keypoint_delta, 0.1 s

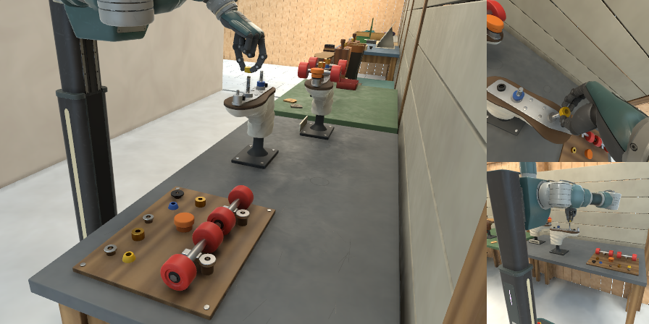R 21 149 979, 2 100 -1, 93 -2 -37, 14, tips 15 33 124, 24 62 125, 5 62 125, -10 43 56, -22 41 51. Base. Camera 1199, 2 40 92, 100 -5 0

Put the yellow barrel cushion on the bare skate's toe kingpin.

R500510500514499494488500504t501517494i498491497m500492497r500500500l500500500 B500500500
